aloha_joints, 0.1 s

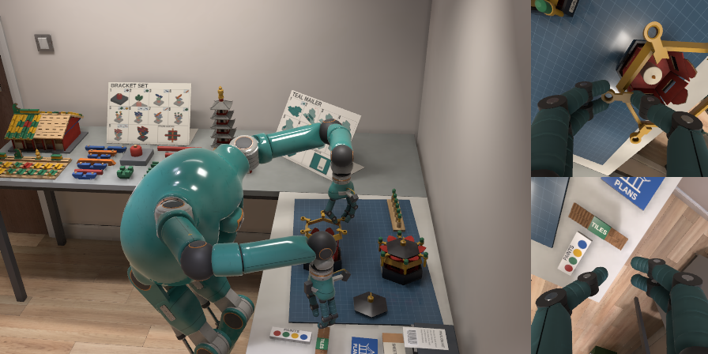R joints 123 77 -86 87 -75 90 -104, 569 -300 916, 0 0 -100, 77 -64 0, 26, tips 0 -22 146, 12 21 147, -12 21 147. L joints 111 67 -61 111 100 -100 121, 476 161 918, 1 0 -100, -64 -77 0, 22, tips 0 20 145, 12 -19 146, -12 -20 146. Torso joints 358. Base. Camera 945 -1391 2008, -37 78 -50, 91 41 -3
[1.940, 1.176, -1.063, 1.938, 1.746, -1.737, 2.108, 0.18, 0.000, 0.020, 0.145, 0.012, -0.019, 0.146, -0.012, -0.020, 0.146, 2.154, 1.346, -1.501, 1.520, -1.311, 1.576, -1.807, 0.21, 0.000, -0.022, 0.146, 0.012, 0.021, 0.147, -0.012, 0.021, 0.147, 0.358, 0.000, 0.000, 0.000]

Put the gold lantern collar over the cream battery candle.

[1.931, 1.179, -1.066, 1.945, 1.740, -1.732, 2.109, 0.06, 0.000, 0.009, 0.141, 0.012, -0.010, 0.143, -0.012, -0.011, 0.144, 2.154, 1.346, -1.501, 1.520, -1.312, 1.576, -1.806, 0.21, 0.000, -0.022, 0.145, 0.012, 0.021, 0.146, -0.012, 0.022, 0.146, 0.358, 0.000, 0.000, 0.000]
